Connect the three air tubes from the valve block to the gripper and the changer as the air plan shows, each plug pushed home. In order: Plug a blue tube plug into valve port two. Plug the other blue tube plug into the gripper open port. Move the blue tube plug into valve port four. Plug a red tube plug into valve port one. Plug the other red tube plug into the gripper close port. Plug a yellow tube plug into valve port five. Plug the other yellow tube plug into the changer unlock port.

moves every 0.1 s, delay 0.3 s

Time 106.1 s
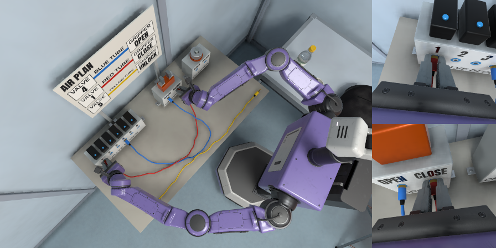C576 R489776364445566551568500573015e591711370 L403776271445566552569500572014e510731210

hold
R502497499 L502496498
R507490496 L506489495
R518482494500504500500 L513481488500496500500
R531475492499510500500 L520475481500489499500
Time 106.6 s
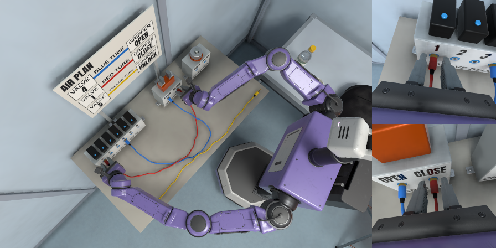C576 R490776363445566551568500573030e591710370 L403776271446566553570500572030e510731210

R546475492499519499500e510474499 L529476475500481499500
R561478494499528499500e510470496 L535479470500473498500
R573483496499534499515e511466492 L542485465500467498515
R584488498499538499500e513462489 L548490461500463498500
R592493498499539499500e515459486 L554494457500460499500
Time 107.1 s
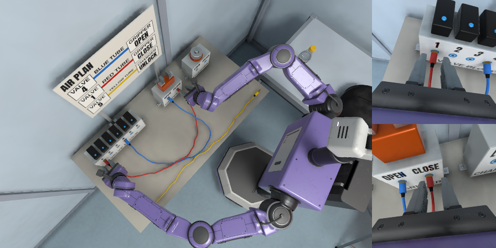C576 R499769361451567556576501565030e595703370 L409769265441566546561500579030e514722195

R598499499500540499500e517459485 L557498454500458500500
R600503500500540499500e518461484 L560502453500457500500
R600508501500540498500e518464484 L560507453500457500500
R599512501499540498500e518469485 L560512455500457499500
R599516501499541498500e517474487 L559516457500457499500
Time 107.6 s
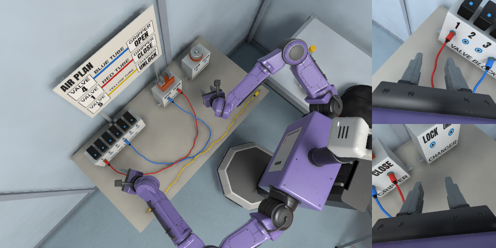C576 R531766360481568570597502524045e601688366 L428766250428568514518499598045e523717179

R596520500499542498500e514480490 L556520459500457498500
R590523499499543499500e510486493 L552523463499457498500
R579525498499542499500e506493497 L545525468499459498500e491497513
R563524498499539499500e502499501 L536524475499462498500e488497518
R546523497499533499500e498504503 L527522481499468498500
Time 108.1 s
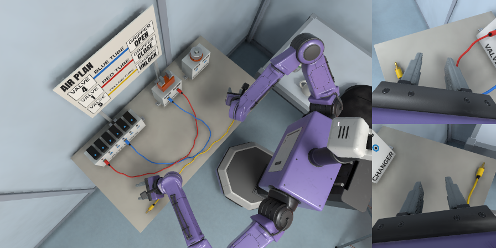C576 R567771360518569570597501474045e607678362 L450771234431568475464498593045e525718174

R531520497499525499500e495507504 L518520488499477498500
R519517498500516499500e494508503 L512517492499485499500
R510511499
hold
hold
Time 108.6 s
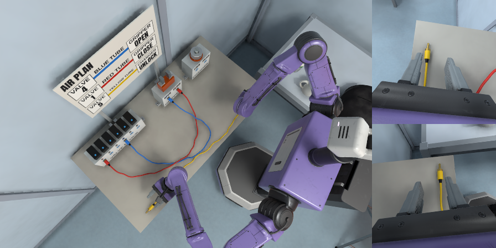C576 R588780359546570555576500435045e607679363 L462779226449569449429499570045e522717180

hold
hold
R505507506500500500492 L495507495500500500491
R510514512 L489514489500501500500
R516522517 L485522483
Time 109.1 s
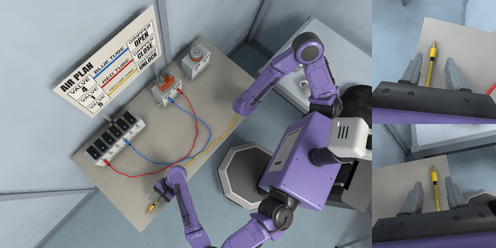C576 R590782359549569552573500431045e607680363 L463781225452569447426500567045e521717181

R517526519 L483527480500502499500
R516525517 L485526483
R512522513500500500500e499514514 L489522486
R508515508 L493515492
R505510505 L496510495
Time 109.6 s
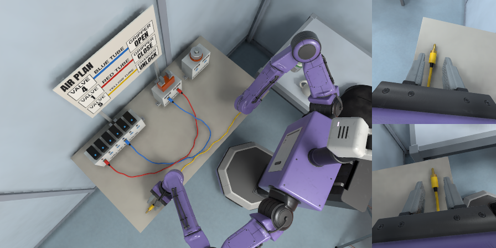C576 R595789364549569552573500431037e607684367 L458789219451570447427500568036e522721179

hold
hold
hold
R500500500500500500464 L500500500500500500464
hold
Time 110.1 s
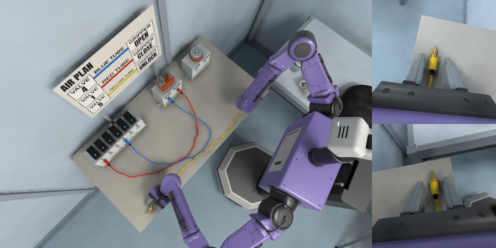C576 R597793367549569552573500431037e606687370 L456793217451570447427500568036e522722179

hold
hold
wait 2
R498489500500499500500 L500488502500501500500
R496476502500496500500 L499476506500504500500
R488463506500487500500 L497463515500514501500
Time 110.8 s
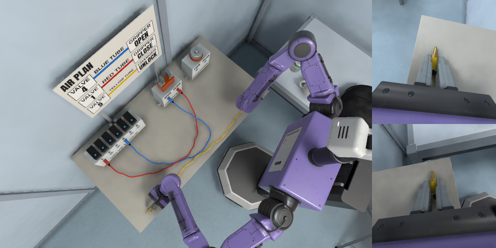C576 R597793367550569552573500431014e606687370 L456793217451570447427500568014e522722179

R481455511500476500500e532475499 L495455526500524501500
R471454516500467500500e535480504 L493453539500533500500
R462456521500463500500e537488511 L490455550500537500500
R454462525500461500500e535497517 L488461561500539500500
R447467527501461500500e533506523 L487467569500540500500
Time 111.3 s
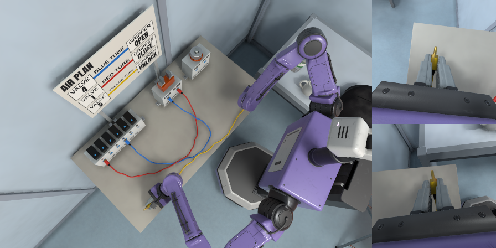C576 R592781369539570560584500446014e615679369 L455781223442570458441500581014e525720175

R443473529501460500500e530516528 L487473576500540500500
R439478530501460501500e529525532 L487479580500540500500
R438485531501460501500e527532534 L487485583501540500500
R436491531501460501500e526538535 L487491584501540500500
R437497530500460501500 L487496583501540500500
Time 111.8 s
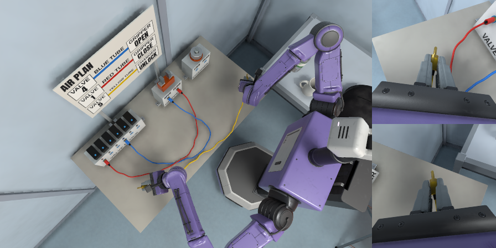C576 R573769379505570571600499494014e627681378 L450768248429570491488501599014e523716178

R438502529500460501500 L487502580501540500500
R442507528501459501500 L488508575501541500500
R447512525501460501500 L488513569501540500500
R455517522501465501500 L489518558502535500500
R463521518500471501500e509528512 L489520547502527500500
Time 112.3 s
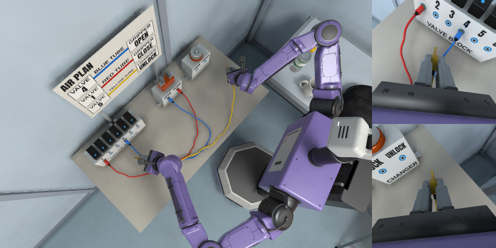C576 R549767390470571564590499543015e635695389 L445767279434570526538501592014e517715189

R472522515500481501500 L490522534502518500500
R480521511 L491520523
R489515507 L494516512
hold
hold
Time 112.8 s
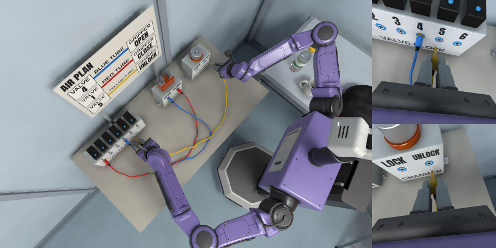C576 R535774397449570550570499572015e637704393 L441774297447570548568500574014e513719200

hold
R500501500
hold
R499501501 L499500501
R497501503498500498500 L497500503
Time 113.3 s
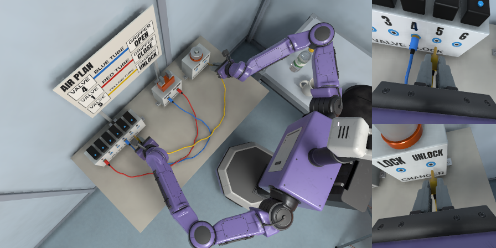C576 R534776398448570549569500573015e636705393 L440776298448570549568500573014e512720201

R494500505496500496500 L495500506499500500500
R492500506496500496500 L493500507
R491500507 L492501508
R491500507 L492501508
R491500508 L491500508
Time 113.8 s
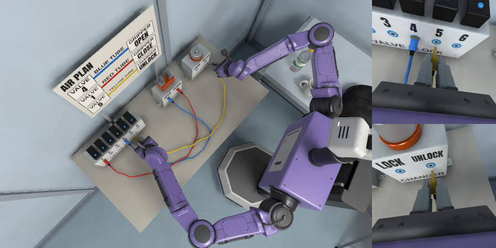C576 R533777399450572548569500572015e635705393 L439776299448570549568500573014e512720203

R491500509 L491499509
R489500511 L489500510
R488503511500500501500 L488502512501500500500
R487503512 L487503513501500501500
R487504512501500502500 L487503512502500502500
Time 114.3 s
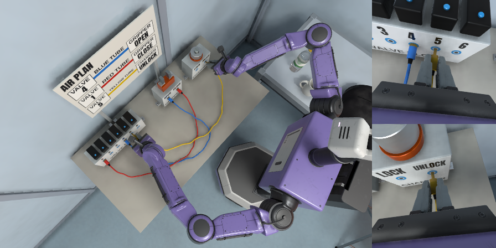C576 R530776401451573547569500572015e632704392 L436776302448570548568500573014e511720208

R487504513 L487504512
R486504513 L487504512
R488504512 L489503510
R493503507501500501500e500503501 L495502505500500500500
R499501501500500500500e505502502 L499500501
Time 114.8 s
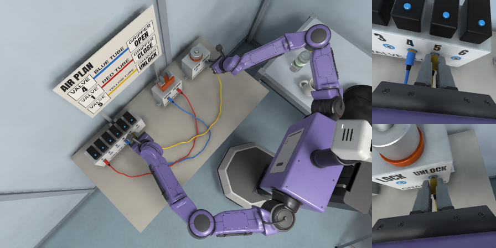C576 R528776403451574546569500572015e630704392 L434776304447570549568500573014e510722212

R501500499500500499500 L501500499499500499500
R502500498 L502499499
hold
L501499499
R501500499499500500500
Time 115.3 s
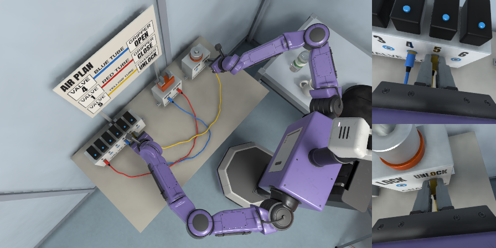C576 R527776404451574547569500572015e631705392 L434776304448571548568500573014e510721211

hold
hold
hold
R502500499500500499515 L501499499500500500516
hold
hold
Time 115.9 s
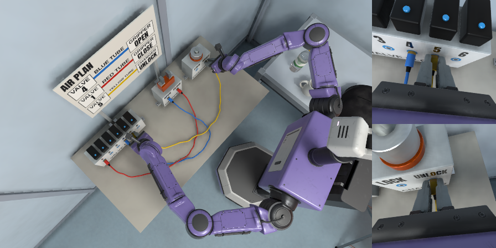C576 R527776404451574546569500572015e631705392 L434776304448571548568500573014e510720211

R500499499500500500500
R500499499 L501500500
R503494497 L504495497
R507486493 L508487493
R514475487 L514475487
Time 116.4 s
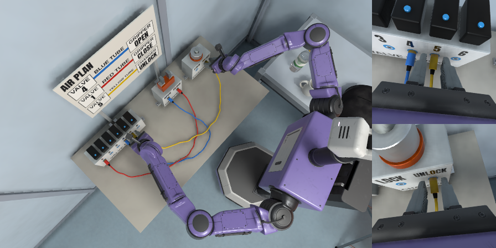C576 R528776403451574546569500573030e631704392 L434776304448571548568500573030e510720210

R520464482 L520464481
R527455476e531487499 L526454475
R531449472500500500540e535487498 L531448472500500500540
R531449471500500500540e534489497 L531449471500500500540
R529454473500500500540 L530454474500500500540
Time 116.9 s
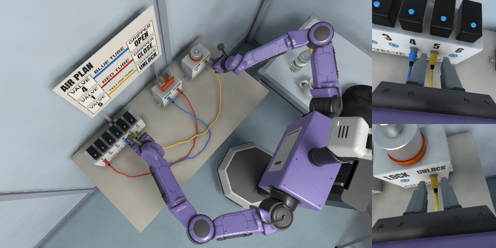C576 R532769400451574546569500573030e637701392 L438769300448571548568500573030e512716202

R523464478500500499525 L523464479500500499534
R517473484 L517473485
R510484491 L510484491
R505491496 L505492495
hold
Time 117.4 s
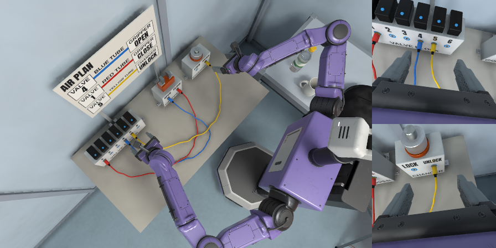C576 R542752390451574546569500573094e648697391 L449752290448570548568500573094e518711189

hold
hold
hold
hold
hold
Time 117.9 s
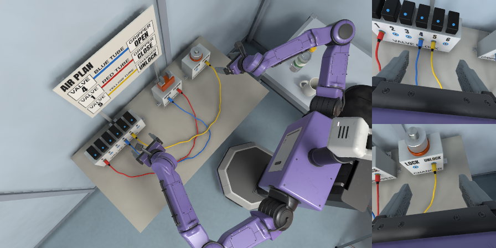C576 R544749388451574546569500573094e649696390 L451749288448571548568500573094e519710188

hold
hold
hold
hold
hold
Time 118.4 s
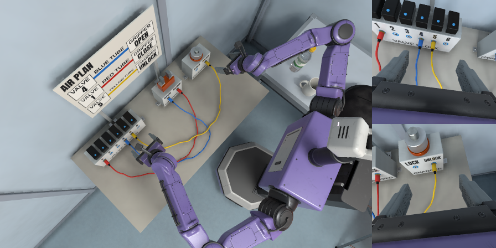C576 R544749388451574546569500573094e649696390 L451749288448571548568500573094e519710188

hold
hold
hold
hold
hold
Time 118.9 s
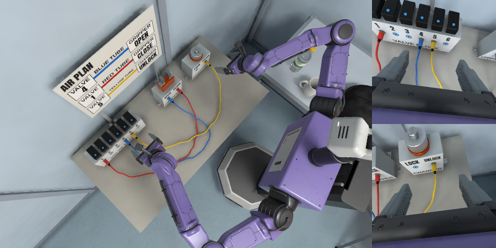C576 R544749388451574546569500573094e649696390 L451749288448571548568500573094e519710188

done
